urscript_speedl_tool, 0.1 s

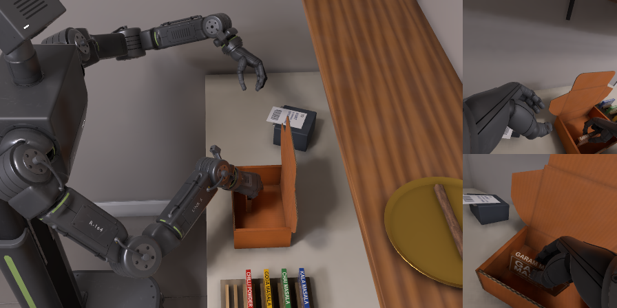R 40 1155 1016, -2 92 39, 100 0 4, 7, tips 13 30 104, 19 50 105, 5 50 105, -9 36 47, -18 35 42. L 50 962 1228, -1 69 -72, -100 -5 -4, 26, tips 13 -20 105, 18 -59 105, 3 -58 105, -10 -59 102, -23 -61 92. Base. Camera 1230, 0 71 71, 100 1 0

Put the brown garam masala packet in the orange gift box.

speedl(in_tool([-0.014, 0.001, 0.033, 0.00, 0.00, 0.00]), a=5) # right
rq_move(255) # right
set_thumb([0.000, 0.000, 0.000]) # right
set_index([0.000, 0.000, 0.000]) # right
set_middle([0.000, 0.000, 0.000]) # right
set_ring([0.000, 0.000, 0.000]) # right
set_little([0.000, 0.000, 0.000]) # right
speedl(in_tool([0.000, 0.000, 0.000, 0.00, 0.00, 0.00]), a=5) # left
rq_move(173) # left
set_thumb([0.000, 0.000, 0.000]) # left
set_index([0.000, 0.000, 0.000]) # left
set_middle([0.000, 0.000, 0.000]) # left
set_ring([0.000, 0.000, 0.000]) # left
set_little([0.000, 0.000, 0.000]) # left
set_base([0.000, 0.000, 0.00])
